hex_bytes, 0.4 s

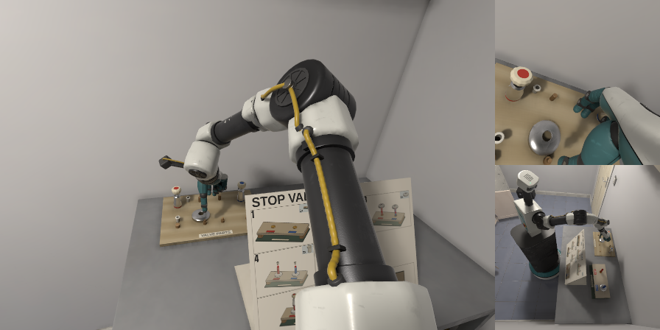R -90 468 603, 1 100 0, 12 0 99, 68, tips 15 5 124, 24 88 125, 6 88 125, -10 40 66, -21 39 59. Base. Head -55 26. Camera 1406, 3 48 87, 100 -7 0

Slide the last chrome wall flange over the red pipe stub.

8D67B68F18088096F14B6800800800800800800800800800800800800800800800800800800800800
